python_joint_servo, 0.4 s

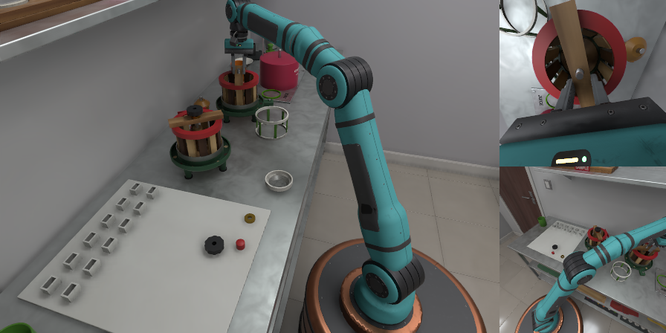R joints 72 27 58 4 96 31, 342 -804 1010, 6 5 -100, 97 -23 5, 30. Base. Camera 600 414 1499, -18 -76 -62, -97 25 -2
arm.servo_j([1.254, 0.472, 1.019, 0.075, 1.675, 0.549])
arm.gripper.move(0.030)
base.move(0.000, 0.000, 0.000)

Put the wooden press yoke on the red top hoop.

arm.servo_j([1.254, 0.472, 1.019, 0.074, 1.675, 0.550])
arm.gripper.move(0.047)
